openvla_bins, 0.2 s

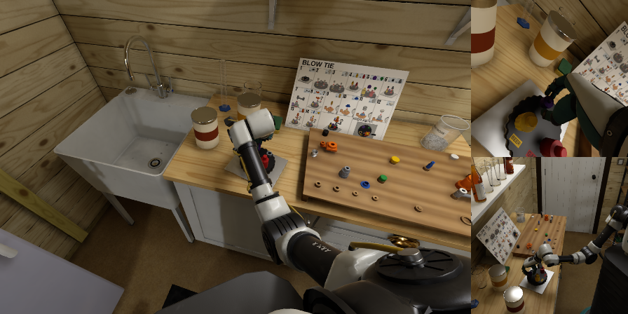R 85 -44 813, 0 67 74, 24 -72 65, 30, tips 14 24 124, 24 70 125, 6 69 125, -10 41 56, -22 42 51. Base. Head -21 48. Camera 1548, 0 -67 -75

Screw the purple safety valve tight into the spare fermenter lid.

128 128 128 128 72 65 88 128 128 128 128 128 128 128 129 128 128 128 130 127 128 129 128 128 128 128 128
